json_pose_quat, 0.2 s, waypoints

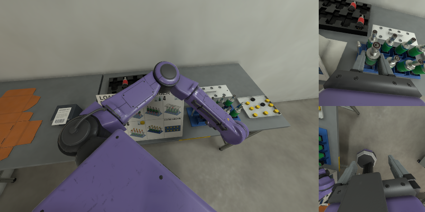R 459 -420 332, 0 0 -100, -33 -95 0, 94. L 522 31 129, 56 56 -61, 71 -71 0, 37. Base. Head 38 56. Camera 106 44 669, 44 34 -83, 61 -79 0
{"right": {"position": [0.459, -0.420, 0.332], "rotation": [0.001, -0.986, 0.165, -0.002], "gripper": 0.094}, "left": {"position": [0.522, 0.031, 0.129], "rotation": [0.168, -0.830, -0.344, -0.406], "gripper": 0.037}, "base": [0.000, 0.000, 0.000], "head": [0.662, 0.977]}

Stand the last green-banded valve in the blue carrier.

{"right": {"position": [0.460, -0.420, 0.332], "rotation": [-0.002, -0.986, 0.164, -0.002]}, "left": {"position": [0.521, 0.031, 0.123], "rotation": [0.168, -0.830, -0.344, -0.405], "gripper": 0.027}, "base": [-0.001, 0.000, 0.001], "head": [0.660, 0.977]}
